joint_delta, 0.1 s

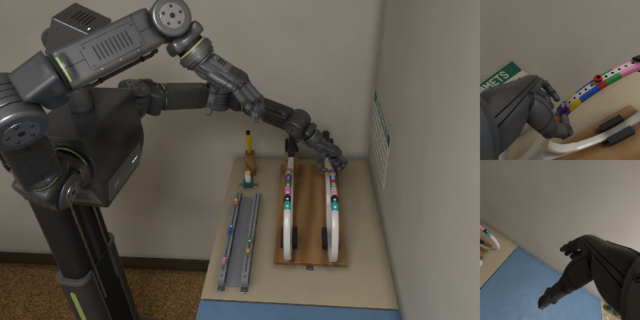R joints 161 31 -125 90 -60 76 -133, 484 -143 722, 0 0 -100, 100 0 0, 81, tips 13 -10 103, 18 89 104, 3 90 105, -11 90 102, -24 88 86. L joints 64 51 -74 73 59 -40 41, 664 326 260, 12 -17 -98, -99 -13 -10, 16, tips 14 -19 91, 14 -59 92, 5 -36 62, -8 -35 54, -19 -33 47. Torso joints 892. Base. Camera 683 -836 1097, -23 80 -56, 97 22 -8

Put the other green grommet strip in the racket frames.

L511518506534499476511499t500500500i500500500m500500500r500500500l501500501 B500500500
